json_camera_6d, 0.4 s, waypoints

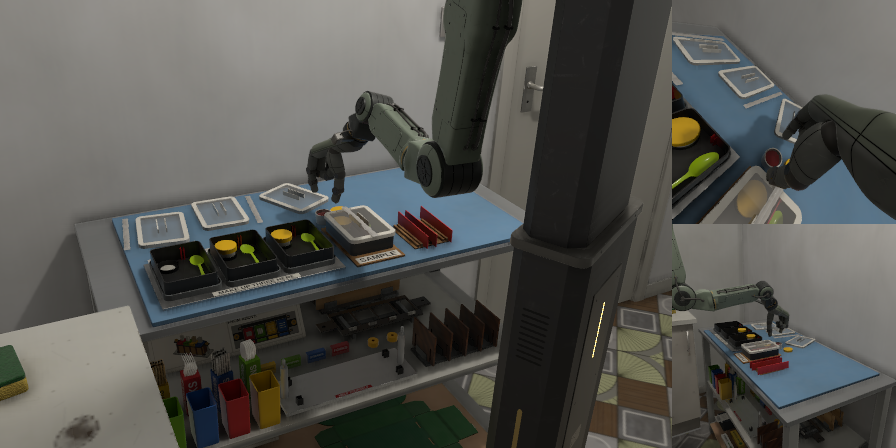R -27 -81 1666, -7 92 40, -66 -34 67, 37, tips 20 18 149, 20 94 150, 8 52 90, -13 49 79. Base. Camera 1599, 1 -89 -45
{"arm": {"position": [-0.027, -0.081, 1.666], "rotation": [-0.746, 0.212, -0.632, -0.662, -0.342, 0.667], "gripper": 0.037, "thumb": [0.020, 0.018, 0.149], "index": [0.020, 0.094, 0.150], "middle": [0.008, 0.052, 0.090], "ring": [-0.013, 0.049, 0.079]}, "base": [0.000, 0.000, 0.000]}

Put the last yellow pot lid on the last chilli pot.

{"arm": {"position": [0.005, -0.089, 1.725], "rotation": [-0.470, 0.382, -0.796, -0.883, -0.219, 0.416], "gripper": 0.037, "thumb": [0.020, 0.017, 0.149], "index": [0.020, 0.094, 0.150], "middle": [0.008, 0.052, 0.090], "ring": [-0.013, 0.049, 0.079]}, "base": [0.000, 0.000, 0.000]}
